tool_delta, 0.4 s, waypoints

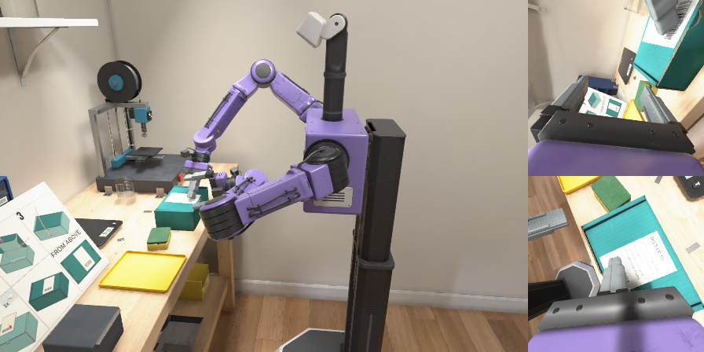R -271 579 1257, -21 82 -54, -93 -1 36, 0. L -240 514 1139, -98 18 11, 19 98 2, 94. Base. Camera 670, 0 37 93, 100 1 0

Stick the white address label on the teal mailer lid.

R514499477501499500500 L498490500500500500500 B500500500
